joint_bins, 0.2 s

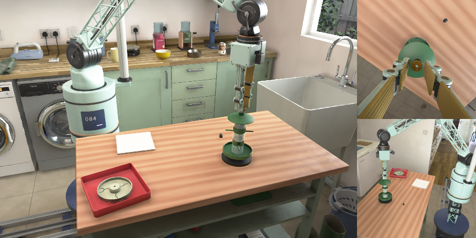R joints -39 42 77 0 61 -171, 731 572 263, 0 0 -100, -50 86 0, 37. Torso joints 164. Camera 1646 1 703, -85 28 -44, 31 95 0

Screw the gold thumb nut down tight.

128 128 128 128 128 126 0 128
